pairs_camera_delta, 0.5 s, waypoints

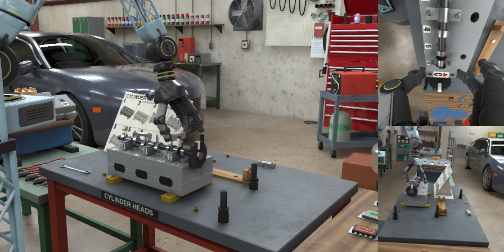R -42 22 1358, 18 98 7, 63 -17 76, 66, tips 0 -45 175, 30 95 177, 0 44 178, -30 94 176. Camera 524, 0 -98 -21

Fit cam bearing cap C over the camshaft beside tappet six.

position x=-1 y=+11 z=+1 rotation rx=+1.3 ry=+0.2 rz=+1.1 grip=-15 thumb thumb_x=+0 thumb_y=+15 thumb_z=-3 index index_x=+0 index_y=+0 index_z=+0 middle middle_x=+0 middle_y=-25 middle_z=-5 ring ring_x=+0 ring_y=+0 ring_z=+0
